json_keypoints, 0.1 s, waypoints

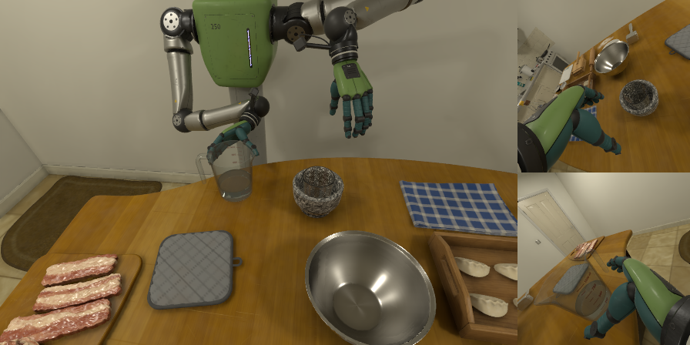R 480 83 79, 88 30 -38, 32 -95 0, 96, tips 15 -23 117, 21 117 117, 4 118 119, -13 119 114, -28 115 94. L 476 382 219, 1 0 -100, -92 -39 -1, 96, tips 15 9 124, 21 -103 125, 4 -102 125, -13 -103 122, -27 -101 104. Camera 1100 329 587, -73 -20 -66, -21 98 -7
{"right": {"points": [375.2, 47.0, 124.2, 461.8, 137.5, 78.8, 499.2, 27.7, 79.2], "thumb": [15.2, -23.3, 116.5], "index": [21.0, 117.0, 117.2], "middle": [3.9, 118.0, 118.8], "ring": [-12.6, 118.6, 114.4], "little": [-28.4, 114.8, 94.4]}, "left": {"points": [474.8, 381.3, 339.4, 422.2, 359.4, 218.9, 529.2, 404.2, 219.9], "thumb": [14.7, 9.1, 123.9], "index": [21.1, -102.6, 125.3], "middle": [3.6, -102.5, 125.3], "ring": [-12.9, -103.4, 121.7], "little": [-27.3, -100.6, 104.3]}}

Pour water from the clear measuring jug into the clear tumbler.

{"right": {"points": [416.2, 52.7, 124.1, 501.5, 144.1, 77.8, 540.5, 34.9, 79.3], "thumb": [15.1, -23.5, 116.4], "index": [21.0, 117.4, 116.9], "middle": [3.9, 118.1, 118.7], "ring": [-12.7, 118.9, 114.2], "little": [-28.7, 115.6, 93.8]}, "left": {"points": [476.5, 381.8, 339.2, 422.9, 359.4, 219.2, 530.0, 404.1, 219.2], "thumb": [14.8, 8.4, 124.4], "index": [21.0, -102.8, 125.3], "middle": [3.6, -103.3, 125.3], "ring": [-12.9, -103.6, 121.7], "little": [-27.6, -102.3, 103.3]}}
